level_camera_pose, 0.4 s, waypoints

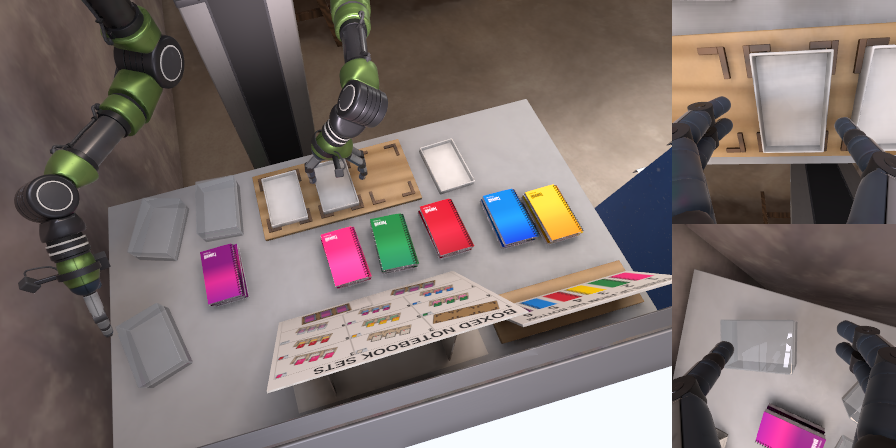R -509 720 154, -19 91 -37, -61 19 77, 102, tips 0 -60 146, 12 59 147, -12 59 146. L -44 802 485, 4 100 -4, -99 4 -12, 102, tips 0 60 146, 12 -59 147, -12 -59 147. Base. Camera 881, -5 91 40, 100 6 0
R373680288481591463439519577102t500500500i500500500m500500500 L489700371504600496401504488102t500500500i500500500m500500500 B500500500

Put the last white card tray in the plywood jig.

R373680288480591463439519577102 L500697374513597480417521551103
